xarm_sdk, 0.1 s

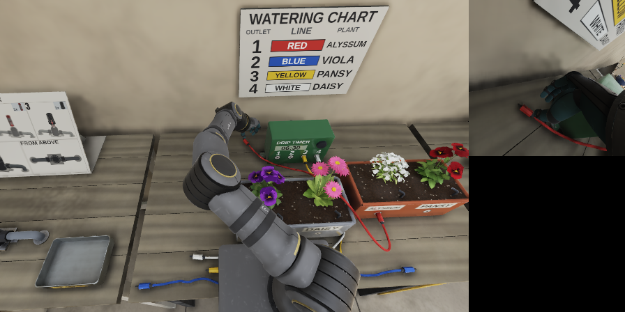R 603 70 907, 11 5 -99, 50 -87 1, 25, tips 13 21 104, 20 58 105, 5 58 105. Base. Head -3 53. Camera 13 156 1558, 60 -3 -80, -5 -100 0
arm.set_servo_cartesian([602.7, 70.3, 907.2, 179.3, -7.0, 30.2])
arm.set_gripper_position(260)
arm.move_thumb(12.8, 20.7, 104.4)
arm.move_index(20.3, 57.5, 105.1)
arm.move_middle(5.4, 58.3, 105.0)
base.move(0.0, 0.0, 0.0)
head.move(-2.8, 53.4)

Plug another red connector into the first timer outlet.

arm.set_servo_cartesian([607.3, 72.2, 865.9, 179.3, -7.1, 30.2])
arm.set_gripper_position(266)
arm.move_thumb(12.6, 20.4, 104.5)
arm.move_middle(5.4, 59.0, 105.0)
base.move(0.1, 0.0, 0.0)
